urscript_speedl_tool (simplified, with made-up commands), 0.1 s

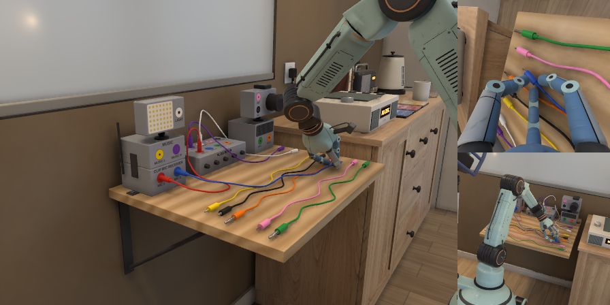R 302 326 1054, 52 73 44, -56 68 -47, 18, tips 0 -17 147, 15 8 147, -15 8 147. Base. Camera 348, 0 28 96, 100 0 0

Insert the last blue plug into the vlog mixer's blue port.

speedl(in_tool([-0.001, 0.014, 0.018, -0.01, 0.05, -0.02]), a=5)
rq_move(223)
set_thumb([0.000, 0.000, 0.000])
set_index([0.000, 0.000, 0.000])
set_middle([0.000, 0.000, 0.000])
set_base([0.000, 0.000, 0.00])
